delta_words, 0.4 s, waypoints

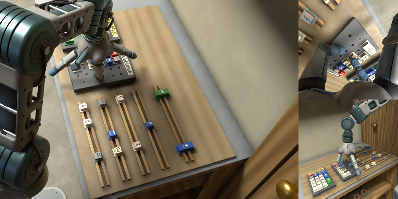R -88 807 679, -5 99 16, -34 -17 93, 28, tips 0 -24 157, 124 0 139, 0 23 155, -124 0 138. Camera 865, 8 82 57, 100 -10 0

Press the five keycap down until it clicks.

R right 2 up 9 near 4 tipnear 1 open 4t500500500i500500500m500504504r501500501
